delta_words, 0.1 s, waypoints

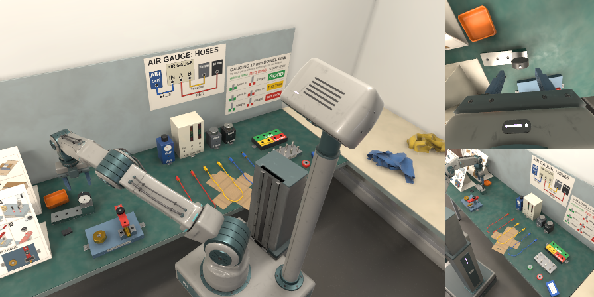R -548 947 912, 1 100 0, 91 -1 41, 66. Base. Camera 1908, 2 63 77, 100 -3 0

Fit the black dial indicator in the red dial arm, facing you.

R up 1 tipaway 0 B500500500
